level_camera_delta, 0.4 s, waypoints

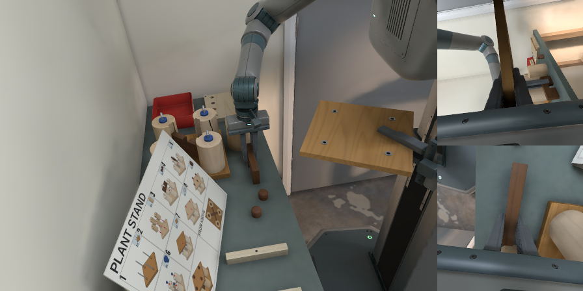R 22 731 828, 0 100 0, -99 0 -11, 21. L 364 555 669, -53 0 84, 0 100 0, 15. Base. Camera 768, -7 63 77, 99 12 0

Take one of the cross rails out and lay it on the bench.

R500503500500500500519 L500499500501500502485 B500500500
